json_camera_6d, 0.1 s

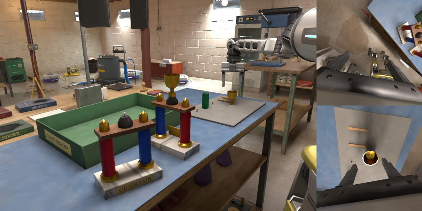R 390 -109 1231, 2 95 30, 93 9 -35, 72. L -34 -87 223, 3 95 30, 19 -30 93, 110. Base. Camera 1245, -3 -95 -30
{"right": {"position": [0.390, -0.109, 1.231], "rotation": [0.361, -0.287, 0.887, 0.932, 0.087, -0.351], "gripper": 0.072}, "left": {"position": [-0.034, -0.087, 0.223], "rotation": [-0.981, -0.035, 0.192, 0.194, -0.300, 0.934], "gripper": 0.110}, "base": [0.000, 0.000, 0.000]}

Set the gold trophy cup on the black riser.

{"right": {"position": [0.394, -0.104, 1.237], "rotation": [0.362, -0.288, 0.887, 0.932, 0.085, -0.352], "gripper": 0.072}, "left": {"position": [-0.035, -0.087, 0.223], "rotation": [-0.981, -0.034, 0.192, 0.194, -0.299, 0.934], "gripper": 0.110}, "base": [0.000, 0.000, 0.000]}
